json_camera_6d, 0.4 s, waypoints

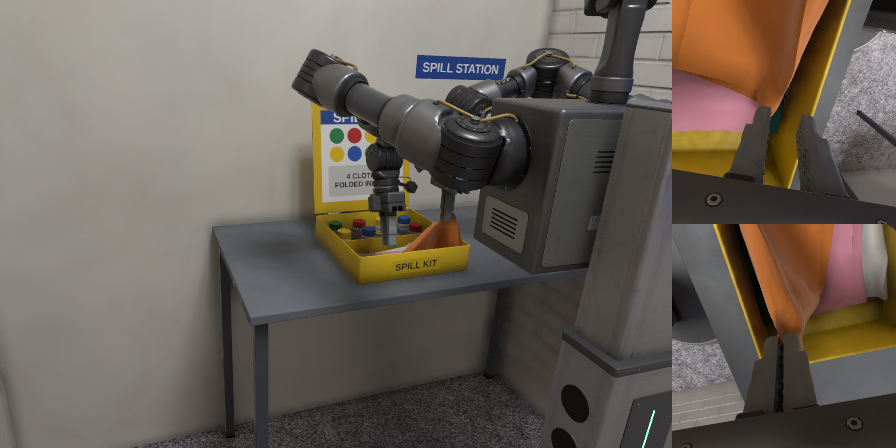R 285 -21 1290, -4 94 33, -35 -32 88, 2. L 133 42 1246, 6 100 4, 34 2 -94, 22. Base. Camera 1340, 4 -94 -33
{"right": {"position": [0.285, -0.021, 1.290], "rotation": [-0.936, 0.075, -0.344, -0.350, -0.322, 0.880], "gripper": 0.002}, "left": {"position": [0.133, 0.042, 1.246], "rotation": [0.937, -0.071, 0.342, 0.344, 0.021, -0.939], "gripper": 0.022}, "base": [0.000, 0.000, 0.000]}

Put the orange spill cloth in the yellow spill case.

{"right": {"position": [0.285, -0.021, 1.290], "rotation": [-0.936, 0.075, -0.344, -0.349, -0.323, 0.880], "gripper": 0.005}, "left": {"position": [0.136, 0.058, 1.250], "rotation": [0.937, -0.076, 0.341, 0.343, 0.019, -0.939], "gripper": 0.022}, "base": [0.000, 0.000, 0.000]}
